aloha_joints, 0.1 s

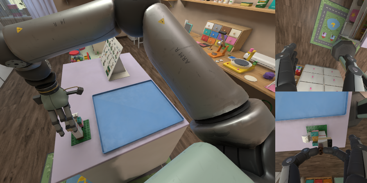R joints 122 -2 -112 85 -70 34 5, 514 63 191, 0 0 -100, -99 15 0, 9, tips 0 -15 129, 23 80 145, 0 12 131, -23 78 145. L joints -7 139 -12 100 -58 44 -159, 421 557 251, 0 0 -100, 0 -100 0, 126, tips 0 76 145, 23 -74 147, 0 -74 147, -23 -74 147. Torso joints 642. Base. Head -32 43. Camera 125 -40 594, 62 -38 -69, -52 -85 0
[-0.126, 2.422, -0.217, 1.740, -1.008, 0.763, -2.783, 1.00, 0.000, 0.076, 0.145, 0.023, -0.074, 0.147, 0.000, -0.074, 0.147, -0.023, -0.074, 0.147, 2.135, -0.034, -1.958, 1.477, -1.215, 0.594, 0.088, 0.07, 0.000, -0.015, 0.129, 0.023, 0.080, 0.145, 0.000, 0.012, 0.131, -0.023, 0.078, 0.145, 0.642, 0.000, 0.000, 0.000, -0.550, 0.759]

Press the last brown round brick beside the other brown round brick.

[-0.126, 2.422, -0.217, 1.740, -1.008, 0.763, -2.783, 1.00, 0.000, 0.076, 0.145, 0.023, -0.074, 0.147, 0.000, -0.074, 0.147, -0.023, -0.074, 0.147, 2.133, -0.038, -1.962, 1.467, -1.214, 0.597, 0.082, 0.00, 0.000, -0.008, 0.125, 0.023, 0.080, 0.145, 0.000, 0.002, 0.125, -0.023, 0.078, 0.145, 0.642, 0.000, 0.000, 0.000, -0.549, 0.759]
